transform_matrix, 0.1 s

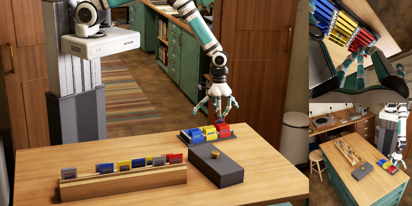R 628 257 93, 13 -6 -99, 65 76 4, 148, tips 0 -119 127, 7 -2 145, 69 95 129, -6 8 147, -9 -4 146. Base. Camera 1634 -1193 858, -65 66 -38, 72 70 0
matrix: -0.746 0.653 0.129 0.628 0.652 0.756 -0.061 0.257 -0.137 0.039 -0.990 0.093; gripper: 0.148; thumb: 0.000 -0.119 0.127; index: 0.007 -0.002 0.145; middle: 0.069 0.095 0.129; ring: -0.006 0.008 0.147; little: -0.009 -0.004 0.146
base: 0.000 0.000 0.000

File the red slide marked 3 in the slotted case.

matrix: -0.747 0.652 0.129 0.628 0.651 0.757 -0.058 0.257 -0.136 0.041 -0.990 0.091; gripper: 0.144; index: 0.001 -0.001 0.141; ring: -0.004 0.002 0.144; little: -0.004 0.000 0.143
